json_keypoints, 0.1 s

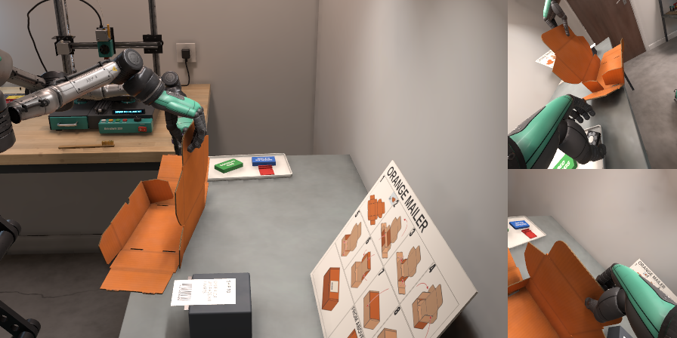R 599 -42 1098, 11 -1 -99, 98 16 11, 0, tips 15 39 122, 19 52 124, 3 47 123, -12 44 120, -27 61 108. L 547 292 929, 4 -17 -98, -32 93 -17, 56, tips 15 -11 124, 21 -82 125, 4 -82 125, -13 -83 121, -28 -85 109. Base. Camera 691 -1222 1571, 4 91 -41, 100 -4 -1
{"right": {"points": [586.1, -40.7, 1217.5, 589.6, -43.7, 1097.2, 609.2, -40.5, 1099.3], "thumb": [15.4, 39.0, 122.4], "index": [19.2, 52.4, 124.2], "middle": [3.5, 47.4, 123.2], "ring": [-11.5, 44.1, 120.1], "little": [-27.3, 60.9, 108.4]}, "left": {"points": [542.3, 312.4, 1047.6, 535.0, 327.4, 922.9, 559.6, 256.9, 936.0], "thumb": [15.1, -11.3, 124.4], "index": [20.6, -82.1, 125.4], "middle": [4.1, -82.3, 125.3], "ring": [-12.6, -82.5, 121.3], "little": [-27.9, -85.2, 109.4]}, "base": [0.0, 0.0, 0.000]}

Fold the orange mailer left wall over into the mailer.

{"right": {"points": [586.1, -40.5, 1211.4, 588.7, -43.9, 1091.1, 608.3, -40.6, 1093.1], "thumb": [13.3, 69.0, 106.4], "index": [19.7, 34.2, 115.3], "middle": [5.5, 36.3, 116.2], "ring": [-11.0, 43.9, 119.9], "little": [-26.9, 61.7, 108.9]}, "left": {"points": [537.7, 280.0, 1069.5, 530.8, 296.0, 944.8, 555.8, 225.3, 957.6], "thumb": [15.1, -12.1, 124.3], "middle": [3.5, -82.8, 125.3], "ring": [-12.6, -83.3, 121.3]}}
